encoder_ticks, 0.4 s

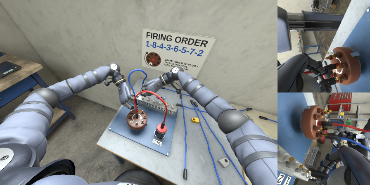R joints 64 10 -66 58 113 -73 -139, 571 100 149, 31 68 -67, -91 40 -1, 10, tips 15 33 124, 23 58 125, 7 57 125, -10 43 56, -22 41 51. L joints 60 44 -65 89 123 -90 -150, 457 119 159, 12 -71 -69, 99 11 5, 9, tips 16 -33 124, 24 -57 125, 6 -58 126, -10 -43 56, -22 -42 51. Torso joints 706. Base. Camera 127 19 636, 65 16 -74, 24 -97 0
2781,2157,1299,2709,3339,1216,468,10,15,33,124,23,58,125,7,57,125,-10,43,56,-22,41,51,2726,2553,1304,3062,3448,1024,338,9,16,-33,124,24,-57,125,6,-58,126,-10,-43,56,-22,-42,51,706,0,0,2048

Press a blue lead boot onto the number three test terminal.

2768,2149,1299,2688,3332,1218,448,0,17,51,118,22,49,122,6,49,122,-10,43,56,-21,41,51,2712,2548,1297,3057,3430,1032,331,0,16,-52,118,23,-49,122,6,-50,122,-10,-43,56,-21,-41,51,706,0,0,2048
